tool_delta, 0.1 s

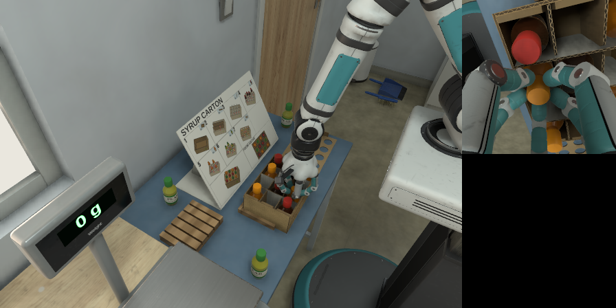R 201 761 650, 0 100 0, 14 0 99, 25, tips 0 -21 145, 20 -6 145, 11 16 146, -12 17 145, -20 -7 146. Base. Camera 870, 1 69 73, 100 -1 0

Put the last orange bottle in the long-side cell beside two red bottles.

R500500495500500500499t500500500i500500500m500500500r500500500l500500500 B500500500
